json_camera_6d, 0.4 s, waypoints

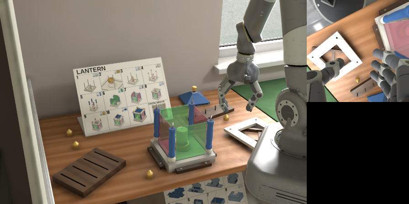R 314 10 1381, -5 90 44, -99 -9 9, 65, tips 0 -45 176, 30 43 178, 0 43 178, -30 43 178. Base. Camera 793, -1 -90 -44
{"arm": {"position": [0.314, 0.010, 1.381], "rotation": [-0.119, 0.428, -0.896, -0.992, -0.094, 0.088], "gripper": 0.065, "thumb": [0.000, -0.045, 0.176], "index": [0.030, 0.043, 0.178], "middle": [0.000, 0.043, 0.178], "ring": [-0.030, 0.043, 0.178]}, "base": [0.000, 0.000, 0.000]}

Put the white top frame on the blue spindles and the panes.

{"arm": {"position": [0.341, 0.070, 1.419], "rotation": [0.386, 0.403, -0.830, -0.922, 0.138, -0.361], "gripper": 0.065, "thumb": [0.000, -0.045, 0.176], "index": [0.030, 0.043, 0.178], "middle": [0.000, 0.043, 0.178], "ring": [-0.030, 0.043, 0.178]}, "base": [0.000, 0.000, 0.000]}
